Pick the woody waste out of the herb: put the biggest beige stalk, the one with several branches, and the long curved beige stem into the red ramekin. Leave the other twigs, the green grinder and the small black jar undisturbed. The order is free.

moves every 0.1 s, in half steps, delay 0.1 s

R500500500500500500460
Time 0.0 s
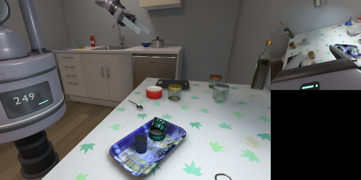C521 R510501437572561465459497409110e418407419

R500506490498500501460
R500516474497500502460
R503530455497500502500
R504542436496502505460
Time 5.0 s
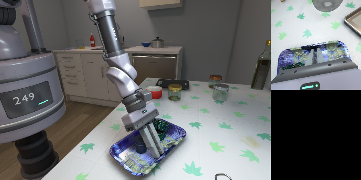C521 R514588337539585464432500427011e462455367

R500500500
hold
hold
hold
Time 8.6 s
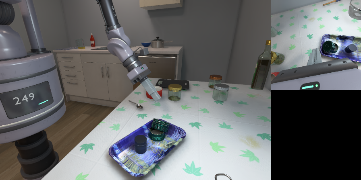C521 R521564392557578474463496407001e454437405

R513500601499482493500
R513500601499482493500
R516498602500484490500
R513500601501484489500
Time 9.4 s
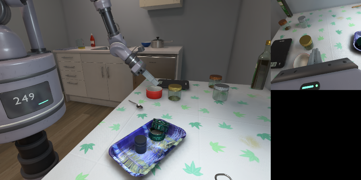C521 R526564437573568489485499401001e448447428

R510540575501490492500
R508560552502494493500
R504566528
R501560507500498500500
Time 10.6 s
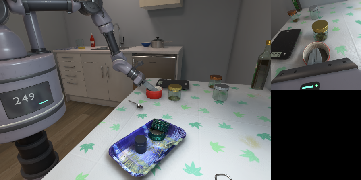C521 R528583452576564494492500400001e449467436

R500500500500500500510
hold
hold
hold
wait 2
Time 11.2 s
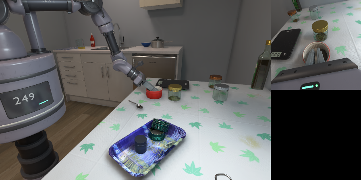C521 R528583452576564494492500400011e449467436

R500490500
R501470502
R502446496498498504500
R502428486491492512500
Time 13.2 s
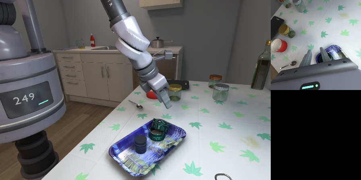C521 R526565375544584532542512410036e456439367

R494504398512488470500
R492518405507488467500
R493532416504488466500
R497544444504490469500
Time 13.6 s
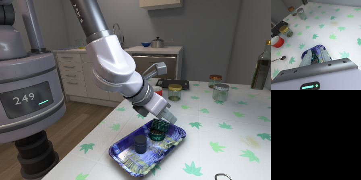C521 R525567354557570543553508416036e452448346

R498552468502492473500
R499544488501494484500
R499530498501498494500
R500516503
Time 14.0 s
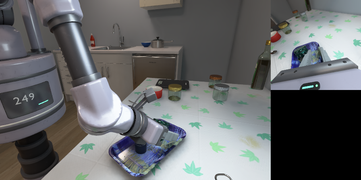C521 R524577347565559548559500419036e451466335

R500506503
hold
hold
R500500500500500500475
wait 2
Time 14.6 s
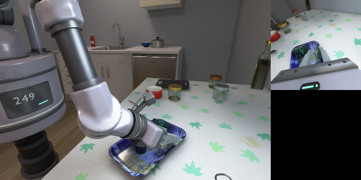C521 R524578348565559548559500419036e451466335

hold
hold
hold
R498504504
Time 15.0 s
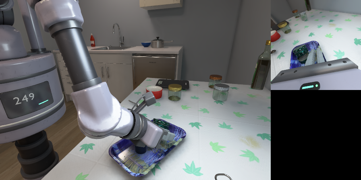C521 R524578348565559548559500419011e451466335

R495512509
R493520508
R497524502
R498522501
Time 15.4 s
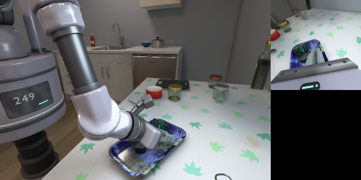C521 R523582349565559548559500419011e451469335

R500518500
R500514500
R500512500
hold
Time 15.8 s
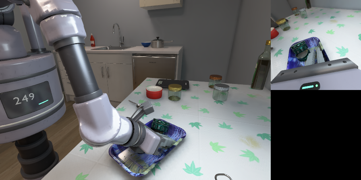C521 R523585349565559548559500419011e451473335

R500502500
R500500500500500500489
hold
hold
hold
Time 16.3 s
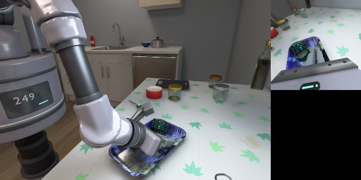C521 R523585349565559548559500419002e451473335

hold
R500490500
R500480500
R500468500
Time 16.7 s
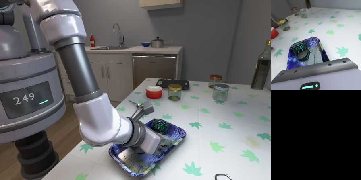C521 R523583349565559548559500419002e451470335

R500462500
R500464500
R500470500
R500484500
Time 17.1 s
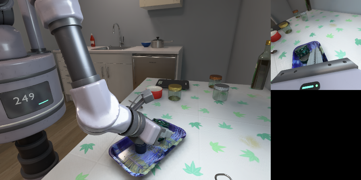C521 R523576349565559548559500419003e451463336

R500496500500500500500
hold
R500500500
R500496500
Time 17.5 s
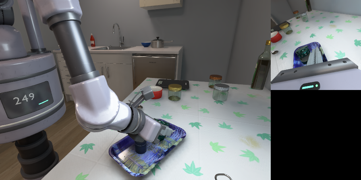C521 R523575349565559548559500419003e451463336

R501480504500504500500
R501464514501506502500
R502454539502506503500
R503456566502506503500
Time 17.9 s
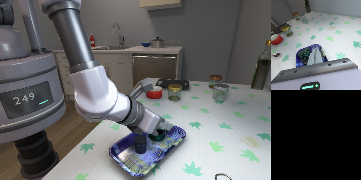C521 R523569351566559546556501417002e451458337

R505470588502504506500
R505488598502500506500
R506496602502498506500
R504500603501498504500
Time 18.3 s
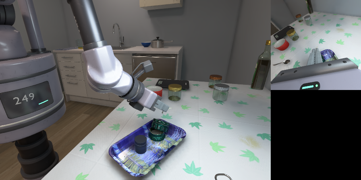C521 R524564374565562545554505416001e455447353

R503500602498498504500
R504500600498498504500
R503500602500496503500
R501500603497496502500
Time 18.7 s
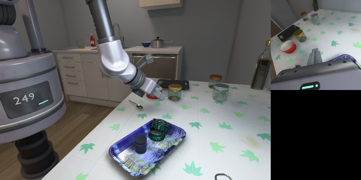C521 R525564394562564545555505417001e459444366

R503500602496496501500
R503500602497496500500
R504498600499496498500
R504498600498496497500
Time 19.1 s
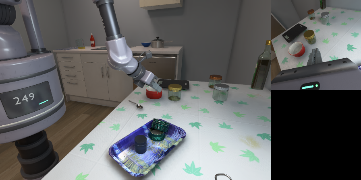C521 R526564419560566545557503418001e460443387

R504500603498496497500
R503502602
R502508600498498497500
R501516596
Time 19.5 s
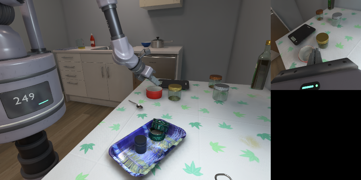C521 R526565442561566545559500419001e458445404

R503538579499502498500
R502560554500504500500
R501566527500504503500
R501560507
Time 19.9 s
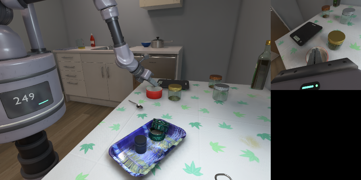C521 R527576455561567543557500418001e458456415

R500544497
R500528497
R500514497
hold
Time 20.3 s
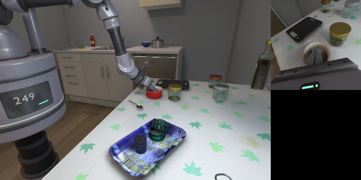C521 R527583455561567543557500418001e460463416

hold
hold
R500500500498500501510
R500500500498500501509
hold
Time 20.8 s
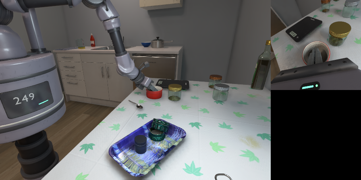C521 R527583455561567542557500418001e460463416

hold
hold
hold
R500488500
R500468500
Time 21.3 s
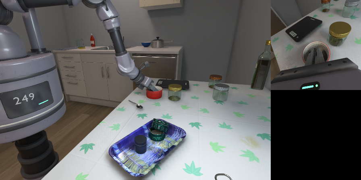C521 R527582455561567542557500418010e459462415

R496444498500500500540
R489422493500500500540
R479418486500500500540
R468428479501500502540
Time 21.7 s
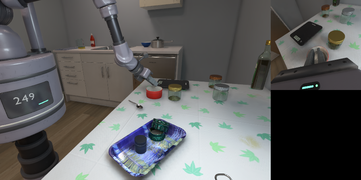C521 R524567453561567542557500418036e456447414

R466442476501500502540
R470458478500500500540
R482474486500498500536
R491490495
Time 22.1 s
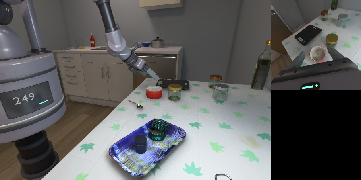C521 R518558449561567542557500418102e452437411

R499500498500500500500
R500500500
hold
hold
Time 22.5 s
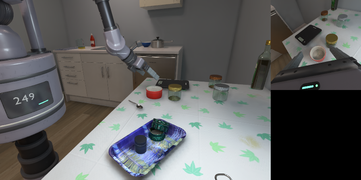C521 R518557448561567543557500418110e452436410

hold
hold
hold
hold
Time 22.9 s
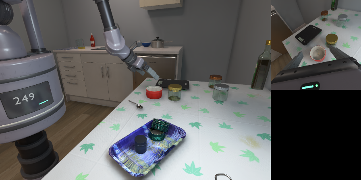C521 R518557448561567543557500418110e452436410

hold
hold
hold
hold
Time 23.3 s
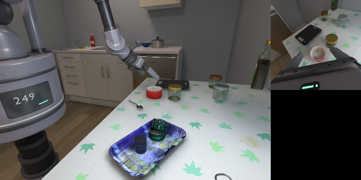C521 R518557448561567543557500418110e452436410

done
